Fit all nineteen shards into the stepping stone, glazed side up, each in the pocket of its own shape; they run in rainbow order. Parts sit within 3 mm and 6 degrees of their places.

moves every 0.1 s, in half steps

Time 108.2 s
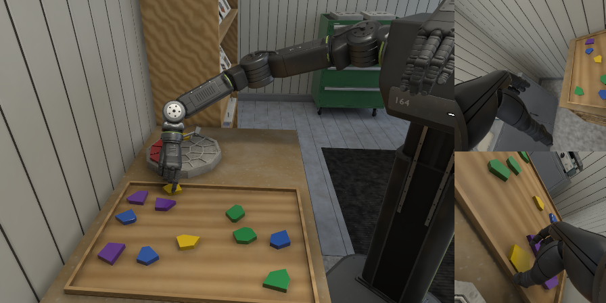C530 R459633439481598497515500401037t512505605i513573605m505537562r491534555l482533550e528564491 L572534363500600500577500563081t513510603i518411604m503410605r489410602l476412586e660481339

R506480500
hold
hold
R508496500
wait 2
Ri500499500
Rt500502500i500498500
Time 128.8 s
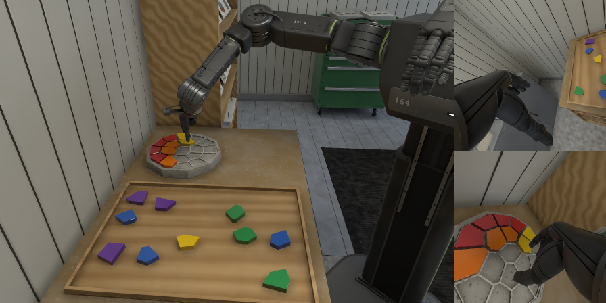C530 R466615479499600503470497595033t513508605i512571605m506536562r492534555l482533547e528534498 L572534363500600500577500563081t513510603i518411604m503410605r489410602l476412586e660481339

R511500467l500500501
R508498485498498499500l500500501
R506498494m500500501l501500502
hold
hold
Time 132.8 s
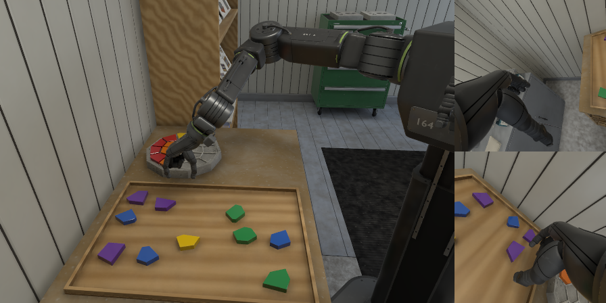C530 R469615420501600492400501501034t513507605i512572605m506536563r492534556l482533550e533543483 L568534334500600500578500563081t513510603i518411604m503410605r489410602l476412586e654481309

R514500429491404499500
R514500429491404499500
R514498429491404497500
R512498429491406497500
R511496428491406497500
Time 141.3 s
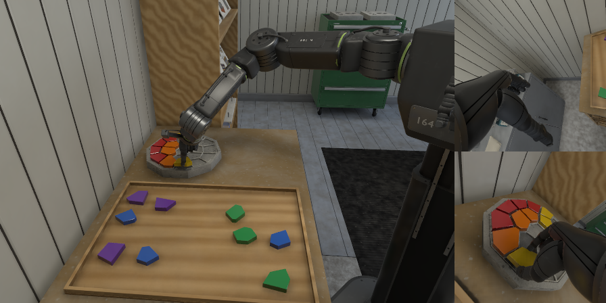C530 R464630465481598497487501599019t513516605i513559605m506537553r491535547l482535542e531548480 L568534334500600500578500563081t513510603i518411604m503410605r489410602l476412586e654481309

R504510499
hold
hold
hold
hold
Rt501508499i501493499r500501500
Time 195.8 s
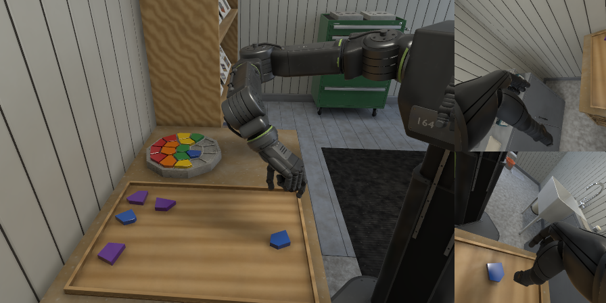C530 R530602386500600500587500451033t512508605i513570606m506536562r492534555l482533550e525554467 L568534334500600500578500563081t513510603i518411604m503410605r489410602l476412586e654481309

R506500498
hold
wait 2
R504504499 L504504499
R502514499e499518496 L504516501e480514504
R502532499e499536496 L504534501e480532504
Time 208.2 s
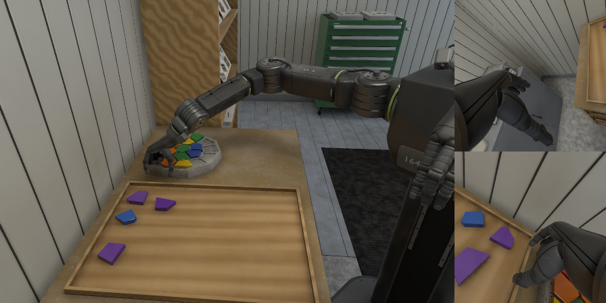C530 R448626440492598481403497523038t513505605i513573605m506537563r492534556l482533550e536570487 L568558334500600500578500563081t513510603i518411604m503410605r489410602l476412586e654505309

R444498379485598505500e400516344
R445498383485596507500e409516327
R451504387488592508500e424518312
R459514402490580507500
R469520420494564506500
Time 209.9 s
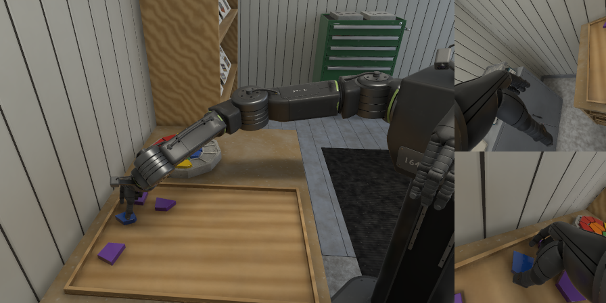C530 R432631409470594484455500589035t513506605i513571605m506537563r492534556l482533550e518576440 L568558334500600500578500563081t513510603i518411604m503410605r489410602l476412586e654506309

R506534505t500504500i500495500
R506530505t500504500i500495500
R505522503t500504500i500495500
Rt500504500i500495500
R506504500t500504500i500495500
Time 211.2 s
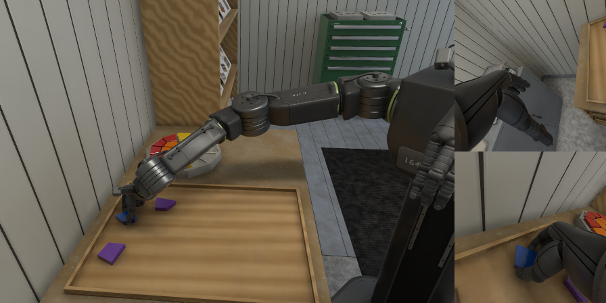C530 R432638409470594485455500589022t513514605i513561605m506537559r492534553l482533548e518579439 L568558334500600500578500563081t513510603i518411604m503410605r489410602l476412586e654506309

Rm500500497r500500498l501500498
R507498502i502486497r500500498l500500498
hold
R507498504m500500498r499500498l500500498
hold
hold
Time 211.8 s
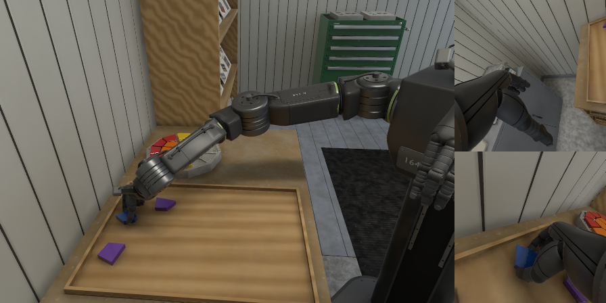C530 R432638410470594484455500589022t512515604i513561605m506537555r492534550l482533545e518579439 L568558334500600500578500563081t513510603i518411604m503410605r489410602l476412586e654506309

Rt501514498m500501498r500501498l500501499
hold
R504492501
R504480501
R508466500500498500500
R512456498500492500500
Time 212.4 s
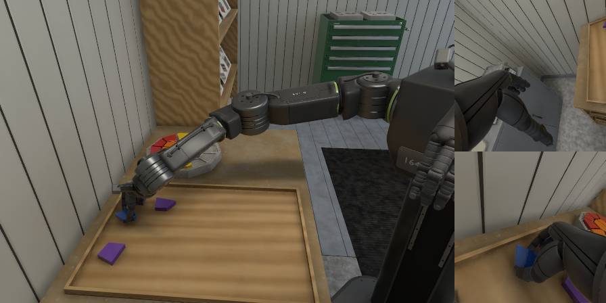C530 R432636410470594485455500589022t512514605i513561605m506538553r492534548l482534543e518578440 L568558334500600500578500563081t513510603i518411604m503410605r489410602l476412586e654506309

R520458496500480500500
R531470491500466500500
R542482487500450500500e507486565
R551492482500434500500
R559496480500424500500
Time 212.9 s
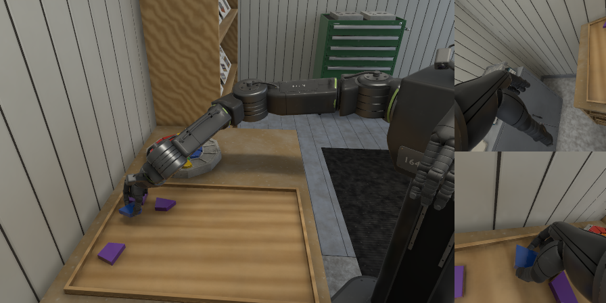C530 R437630407474594478433500575022t513514605i513561605m506538553r492534548l482534543e519574453 L568558334500600500578500563081t513510603i518411604m503410605r489410602l476412586e654505309

R564498476499418498500
R564498476499420498500
R560500477498424499500
R551504482498434499500
R540510486498448501500
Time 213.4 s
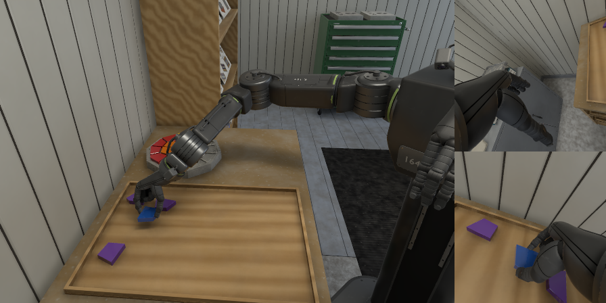C530 R449630403490594468404500529022t512514605i513561605m506538553r492534548l482534543e525573469 L568558334500600500578500563081t513510603i518411604m503410605r489410602l476412586e654505309

R528516489500464500500
R517518495
R510514497
hold
hold
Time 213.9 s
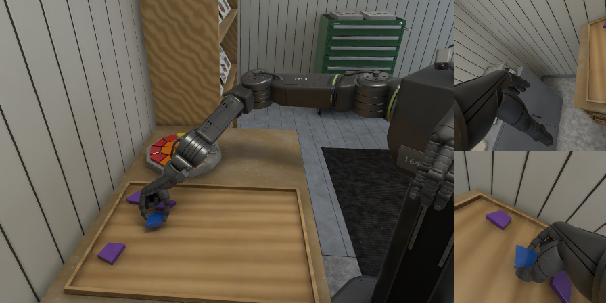C530 R453633401495594466401500514022t512514605i513561605m506538553r492534548l482534543e526573471 L568558334500600500578500563081t513510603i518411604m503410605r489410602l476412586e654505309

hold
R506506500
R506514500498498501500
R506520500
R504522501
R504516501500500500500
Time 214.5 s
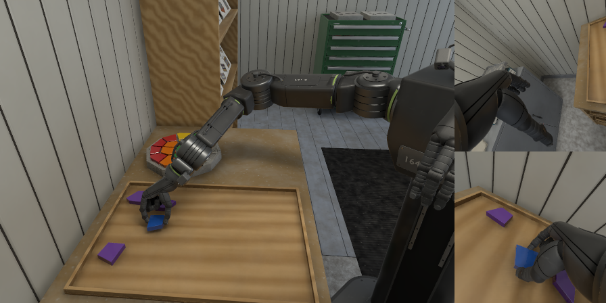C530 R453636401496594466401500513022t512514605i513561605m506538553r492534548l482534543e526574471 L568558334500600500578500563081t513510603i518411604m503410605r489410602l476412586e654505309

R504510501
hold
R504502501
hold
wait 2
R504500499t501507499i501493499r500501500
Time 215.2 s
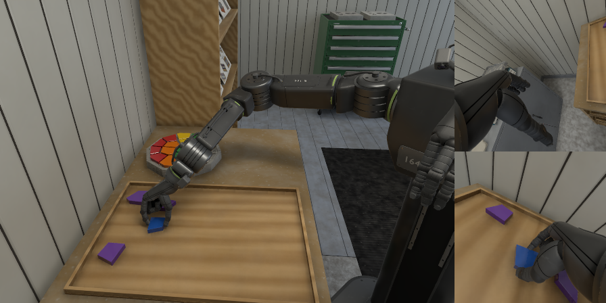C530 R453637402496594466401500513022t512514605i513561605m506538553r492534548l482534543e526575471 L568558334500600500578500563081t513510603i518411604m503410605r489410602l476412586e654505309

Rt500501500i500499500r500500499
Rt500499500i500501500r500499500
R506494500t500498500i500502500r500499500
R506486500t500498500i500502500e496490493
R504474501t500497500i500502500e493490490
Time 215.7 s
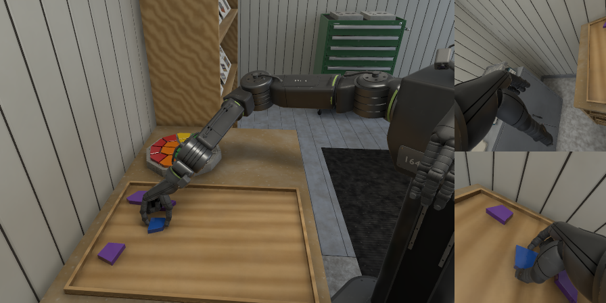C530 R453637402496594466401500513026t513512605i513563606m506538553r492534548l482534543e526575471 L568558334500600500578500563081t513510603i518411604m503410605r489410602l476412586e654505309

R504464499506500500500t500493500i500508500m500499503r500500502l500499502
R503460497512502498500i500510500m500498506r500501504
R505470494526504496500m500498506r500500504l500499502
R503480491538504495500m500499506l500500504
R503492489553506490500r500500502
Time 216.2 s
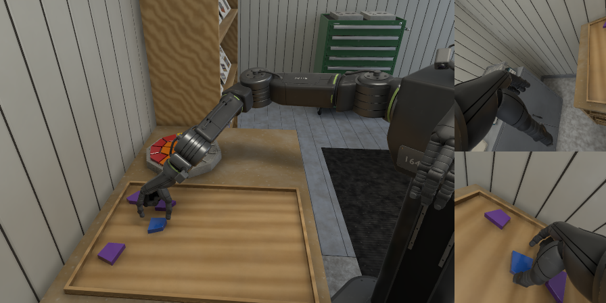C530 R453631401497597477401500515036t512505605i512573606m506536559r492534552l482533546e524572468 L568558334500600500578500563081t513510603i518411604m503410605r489410602l476412586e654505309

R500496487562506489500m500501503r500500502
R502498487557506489500
R503498489550506491500r500500502l500500501
R504498493534504494500e482494426
R505498496522502497500r500500502
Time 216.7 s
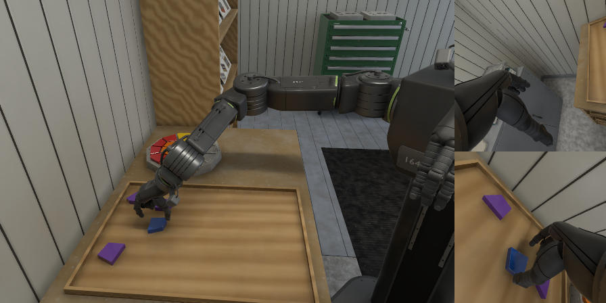C530 R453631400503599512402501518038t513505605i513574606m506537562r492534554l482533549e519570452 L568558334500600500578500563081t513510603i518411604m503410605r489410602l476412586e654505309

R504498499l501500501
hold
R504498501502500499500
hold
R504498499
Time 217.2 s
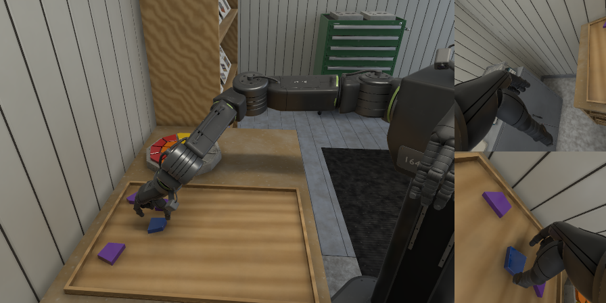C530 R453631400504598519402500519038t513505605i513574606m506537562r492534556l482533550e518569449 L568558334500600500578500563081t513510603i518411604m503410605r489410602l476412586e654505309

hold
hold
R504516505t500504500i500496500
R504532507
R503538510t500504500i500496500
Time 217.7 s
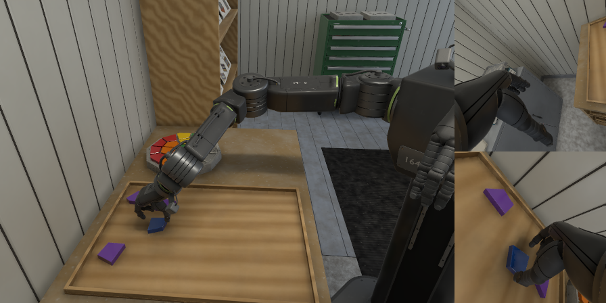C530 R453634401504598519402500519033t513508605i513570606m506537562r492534556l482533550e518570449 L568558334500600500578500563081t513510603i518411604m503410605r489410602l476412586e654505309

R504532505t500503500i500496500
R503522503t500503500i500496500
R504512501t500504500i500495500
Rt500504500i500495500
Rt500504500i500495500
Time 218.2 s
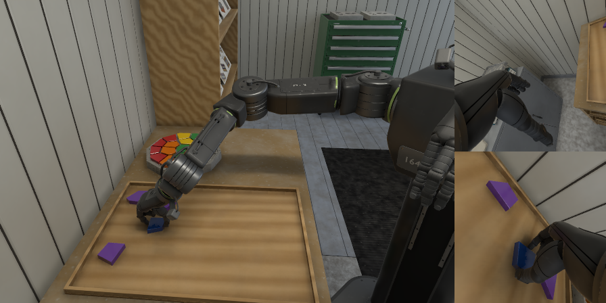C530 R452637401504598519402500519025t513512605i513564606m506537562r492534556l482533550e519572449 L568558334500600500578500563081t513510603i518411604m503410605r489410602l476412586e654505309

R504500501t500504500i500494500
Rt500501500i500499500
Rt500505499i500495499
Rt500510499i501490498m500500498r500500498l500500498
Rt501514498i502486497m500500497
Rr500500497
R504492501t501515497i502485496m500500497l500500498
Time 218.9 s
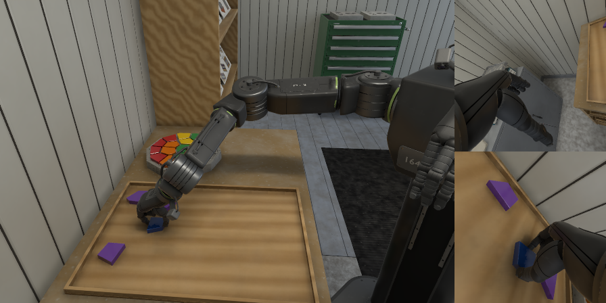C530 R452638401504598519402500519022t513515605i513561605m506537559r492534553l482533548e519572449 L568558334500600500578500563081t513510603i518411604m503410605r489410602l476412586e654505309

R504480501m500500497r500500498
R505464503500498500500i501485497r500500498l501500498
R507448510500492500500m500500497r500500498l501500498e503478516
R513442523500478500500
R519442542499462498500m500500498r500500498l500500498
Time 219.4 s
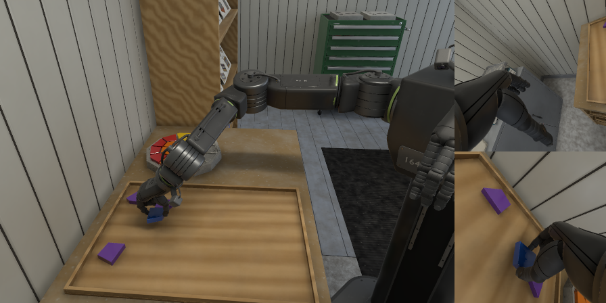C530 R453629403503598519401500512022t513515604i512561605m506537555r492534551l483533545e519569453 L568558334500600500578500563081t513510603i518411604m503410605r489410602l476412586e654505309

R526454563501446496500m500500498r499500498
R531472580500430494500
R537486593500418494500
R541496598500412494500m500501499r500501499l500501499
R541498600502410493500
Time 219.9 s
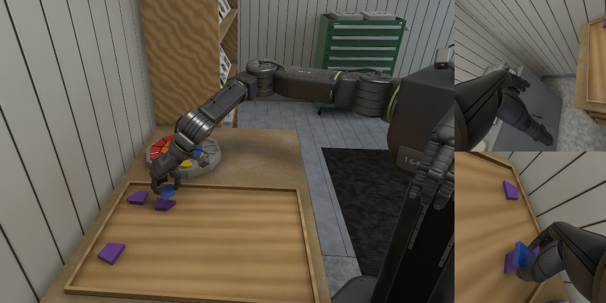C530 R459625421497598519408505460022t513515604i512561605m506538553r492534548l482534544e529567478 L568558334500600500578500563081t513510603i518411604m503410605r489410602l476412586e654505309

R540500603502408493500
R539498601503408495500
R538498603503408495500r500501499l500501499
R540498603505408496500
R539498601505408496500
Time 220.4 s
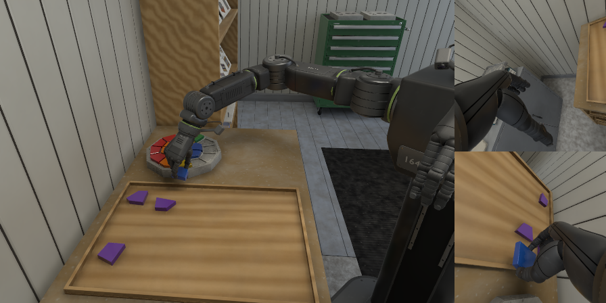C530 R466625442488598518452510413022t513515604i512561605m506538553r492535547l482535543e544569494 L568558334500600500578500563081t513510603i518411604m503410605r489410602l476412586e654505309

R539498601503408497500
R539498601503408497500
R538498597504412499500
R536498591504418499500
R532500576504430499500
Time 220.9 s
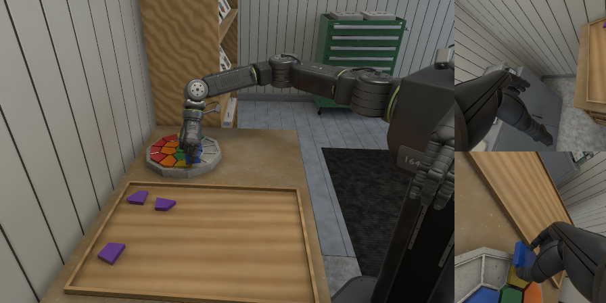C530 R473625462479597511511514402022t513515604i512561605m506538553r492535547l482535543e549569499 L568558334500600500578500563081t513510603i518411604m503410605r489410602l476412586e654505309

R524506559504444499500
R519510540504462499500
R511514524
R507510510
hold
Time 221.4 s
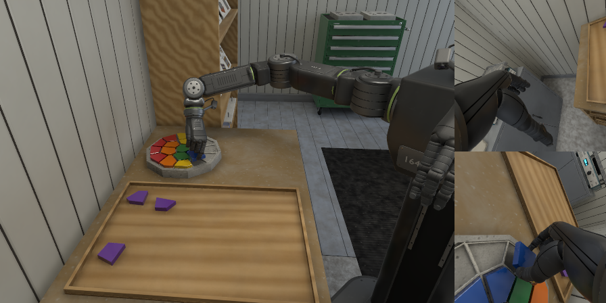C530 R475627469477597508532515406022t513515604i512561605m506538553r492535547l482535543e548569498 L568558334500600500578500563081t513510603i518411604m503410605r489410602l476412586e654505309

R506502498
R506500498t500514497i503485496r500501500
hold
hold
R506504500500496500500
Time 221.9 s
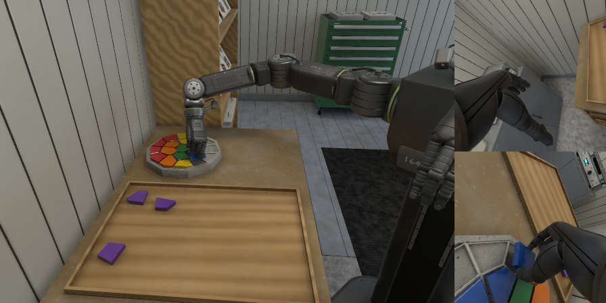C530 R475627469478597508532515407022t512514604i513560605m506538553r492536547l482535543e548569498 L568558334500600500578500563081t513510603i518411604m503410605r489410602l476412586e654505309

R508510500498494501500
R508516500498494501500
R508516498500496500500
R506512498
R506508498
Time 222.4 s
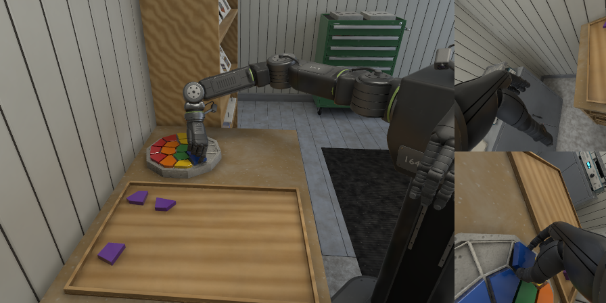C530 R476630469477597507535515408022t512514604i513560605m506538553r492536547l482535543e548569498 L568558334500600500578500563081t513510603i518411604m503410605r489410602l476412586e654505309

hold
hold
hold
R504498499498504501500
R506498498497510503500
Rt502515498i501486497
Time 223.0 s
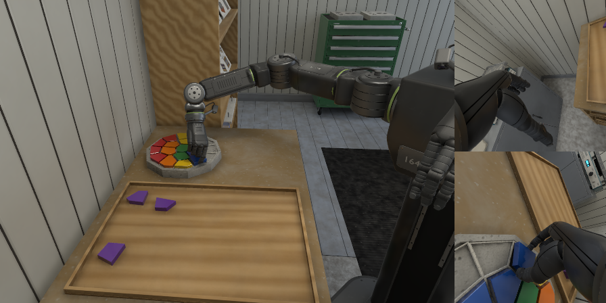C530 R476631469477597507532514406022t512514604i513560605m506538553r492536547l482535543e548569498 L568558334500600500578500563081t513510603i518411604m503410605r489410602l476412586e654505309

hold
hold
hold
R504500499t501511498i501489498
Rt500504500i500496500
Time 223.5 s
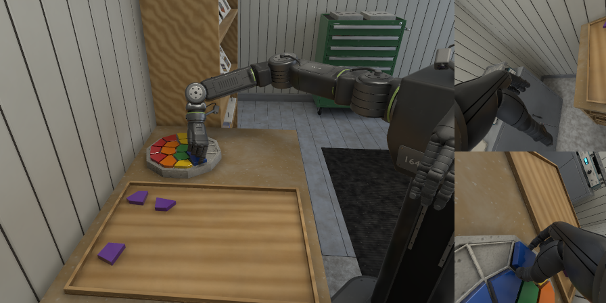C530 R476631469477597507531514406022t513514605i513561606m506538553r492536547l482535543e549569499 L568558334500600500578500563081t513510603i518411604m503410605r489410602l476412586e654505309

R504498499t500499500i500501500
R504494499t500498500
R504486499t500498500i501501500
R503476497t500498500i500502500
R498470488500502500500t500495500i500507500m500500501r500499501l500499501
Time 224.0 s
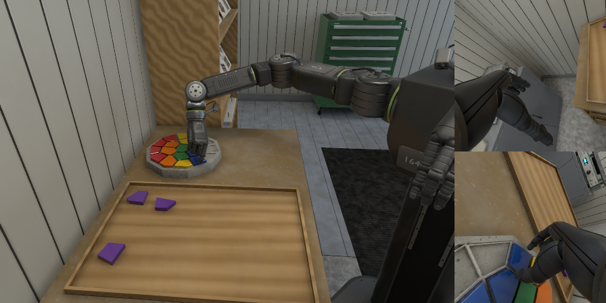C530 R476629469476597507531514406026t513512605i513563606m506538553r492536547l482535543e549569499 L568558334500600500578500563081t513510603i518411604m503410605r489410602l476412586e654505309

R492470475498506501500t500490500i500512500m500499504r500499504
R481480451499510502500t500489500i500513500m500498506r500499503l500499503
R467488426497516503500m500499506r500499505l500499503
R451496396495522506500m499500505r500499504l501499505
R440498374492528507500t500499500m499500504r500499504
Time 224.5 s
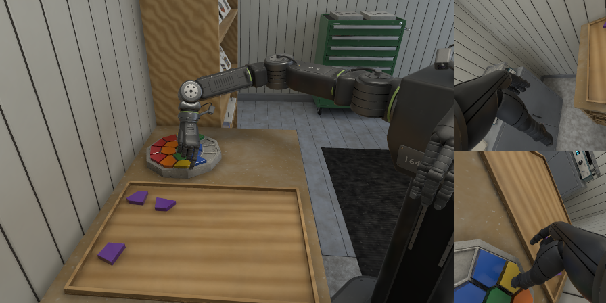C530 R469626456476597507521513403044t513500605i513578606m505537560r492534553l482533547e545568495 L568558334500600500578500563081t513510603i518411604m503410605r489410602l476412586e654505309

R434498361492530509500l500500502
R433498355492530509500m500500501l500500502
R432498353492532509500r500500501
R431500352493532511500e426502403
R431500352493532511500e429498392
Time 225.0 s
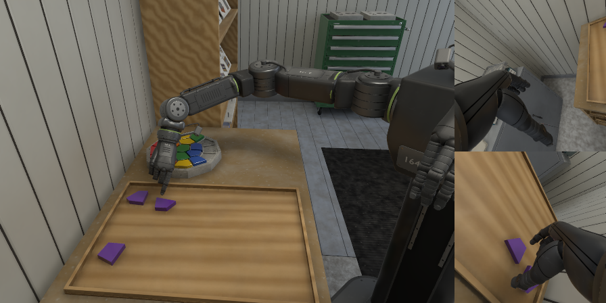C530 R454626426473596508498508400044t513500605i513578606m505536562r492534555l482533550e532569481 L568558334500600500578500563081t513510603i518411604m503410605r489410602l476412586e654505309

R431498352493532511500
R431496352493532512500
R433496351493532512500
R436500354495532512500
R441504361495530512500
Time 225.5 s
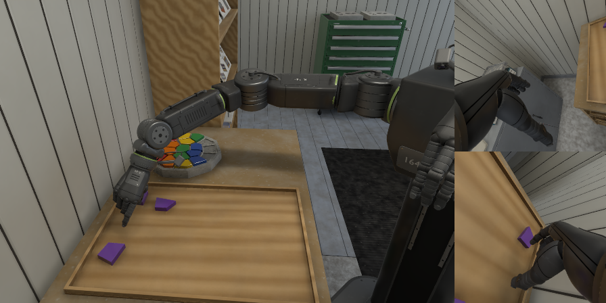C530 R439626396469594511476503403044t513500605i513578606m505536562r492534555l482533550e520569456 L568558334500600500578500563081t513510603i518411604m503410605r489410602l476412586e654505309

R451514381497526511500
R462522405499522509500
R478524436
R493522462499510504500
R504514484
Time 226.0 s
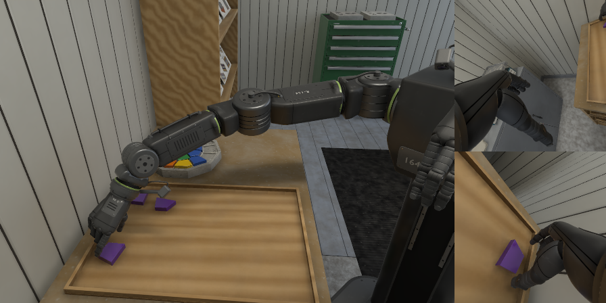C530 R431630379467593514464501407044t513500605i513578606m505536562r492534555l482533550e518574431 L568558334500600500578500563081t513510603i518411604m503410605r489410602l476412586e654505309

hold
hold
hold
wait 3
R514496504
hold
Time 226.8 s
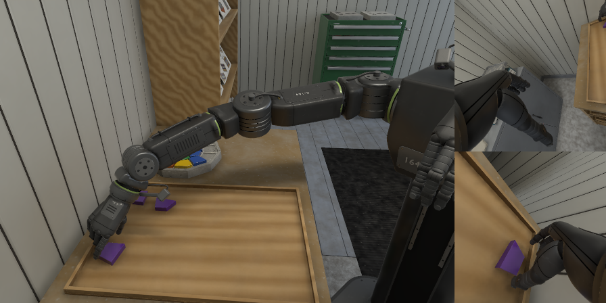C530 R430631379466593514463500407044t513500605i513578606m505536562r492534555l482533550e518575429 L568558334500600500578500563081t513510603i518411604m503410605r489410602l476412586e654505309

hold
hold
hold
R513512500t500503500i500497500
R511526501
R511534501t500503500
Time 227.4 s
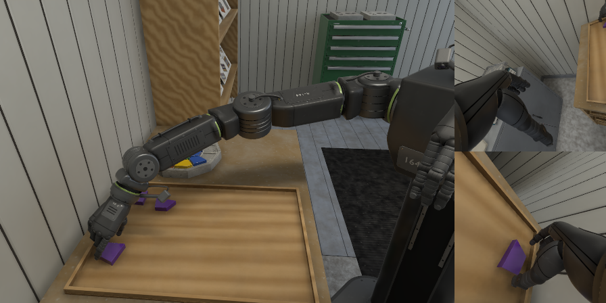C530 R430633379466593514463500407041t513502605i513576606m505536562r492534555l482533550e518576429 L568558334500600500578500563081t513510603i518411604m503410605r489410602l476412586e654505309

R513530500t500503500i500497500
R513520502t500503500
R516510504i500497500
R516502504500500500500t500503500i500497500
hold
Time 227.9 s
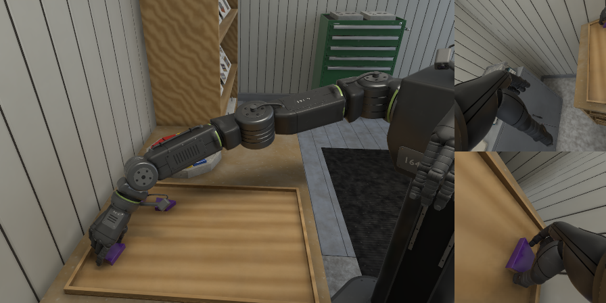C530 R429638379466593514463500407036t513506605i513572606m505536562r492534555l482533550e519580424 L568558334500600500578500563081t513510603i518411604m503410605r489410602l476412586e654505309

Rt500503500i500497500
Rt500503500i500497500
Ri500497500
R518494505t500503500i500496500
Rt500503500i500495500
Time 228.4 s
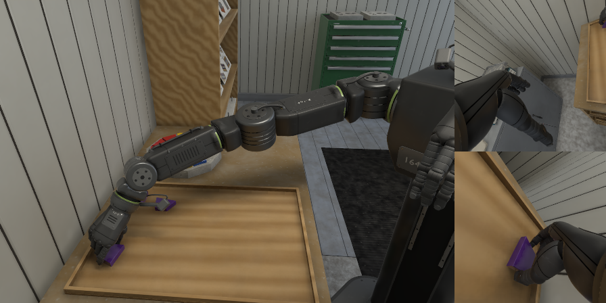C530 R429638379466593514463501407030t512509605i513568606m505536562r492534555l482533550e520580422 L568558334500600500578500563081t513510603i518411604m503410605r489410602l476412586e654505309

Rt500504500
Rt500503499i500497499
Rt501508499i501492499m500500499r500500498l500500499
Rt501513499i501487498m500500497l500500498
Rt501513499i501487498r500500497l501500498
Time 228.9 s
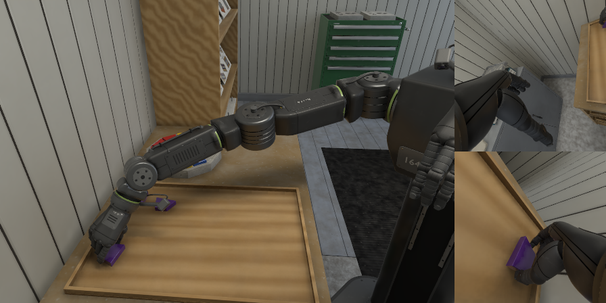C530 R429638379466593514463501407028t513510604i513565605m505537561r492534554l482533549e520580423 L568558334500600500578500563081t513510603i518411604m503410605r489410602l476412586e654505309

Rt500515498i501485497m500500497l501500498
Rm500500497r500500498l501500498
R518488503r500500498l500500498
R518478503501500502500m500500497r500500498l500500498
R519462507
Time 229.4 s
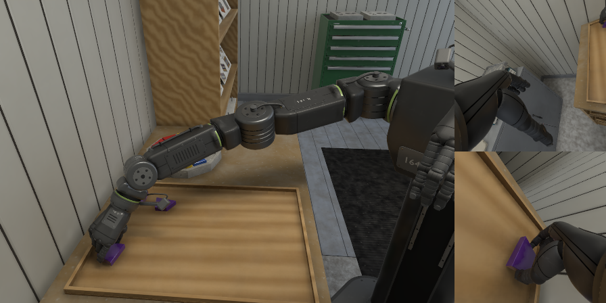C530 R429637379466593514463501407027t512511604i512565605m505537557r492534551l482533546e519579424 L568558334500600500578500563081t513510603i518411604m503410605r489410602l476412586e654505309

R522446516t501515498m500500498r500500498l500500498
R530438537501496502500m500500498r500500498
R540438563501494502500e497454607
R553450590500490500500e508462629
R565468618500488500500m500501499r499501499l500501499e519472643
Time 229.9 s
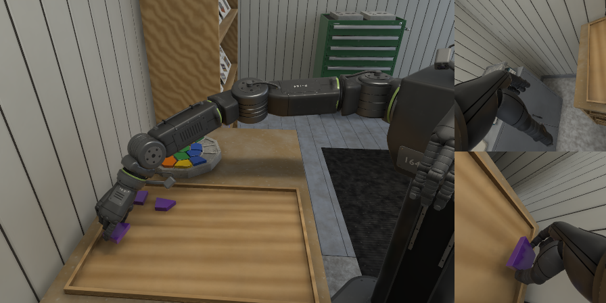C530 R434626387464593513466500406027t512511604i512565605m505537554r492533549l482533544e518570445 L568558334500600500578500563081t513510603i518411604m503410605r489410602l476412586e654505309

R573486635499484498500e537490648
R578494646499482498500e548500644
R579498649499482498500e560506634
R580496651499482498500r500501499l500501499
R580498651501482498500
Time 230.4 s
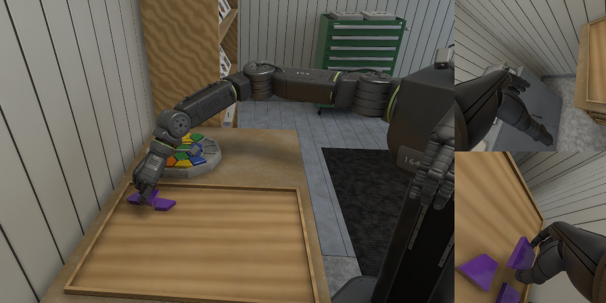C530 R448625416463593508477500403028t512511604i512565605m505538553r491534548l482534543e529568477 L568558334500600500578500563081t513510603i518411604m503410605r489410602l476412586e654505309

R580498651501482498500
R580498651501482498500
R578498652500482500500
R578498652500482500500e581504565
R578498652501482498500e577508554
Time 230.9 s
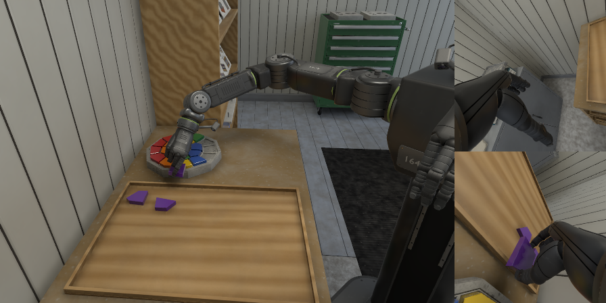C530 R463625448463593504489500401028t512511604i512565605m505538553r492535547l482535543e548568498 L568558334500600500578500563081t513510603i518411604m503410605r489410602l476412586e654505309

R578498652501482498500
R578498652501482498500
R574500647499482498500
R569498636500482500500
R559502618500486500500
